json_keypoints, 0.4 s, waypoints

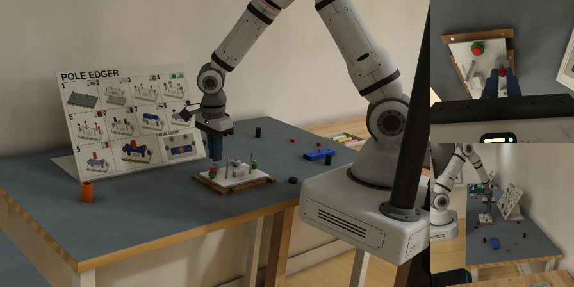R 457 189 70, -2 -17 -99, 100 -10 0, 13. Base. Camera -563 1262 614, 65 -68 -33, -70 -71 8
{"arm": {"points": [458.9, 209.3, 188.7, 440.8, 190.7, 70.4, 473.4, 187.5, 70.5]}, "base": [0.0, 0.0, 0.000]}

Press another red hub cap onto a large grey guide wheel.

{"arm": {"points": [459.1, 208.9, 186.1, 447.5, 189.7, 67.8, 467.4, 187.7, 67.9]}, "base": [0.2, 0.0, 0.000]}
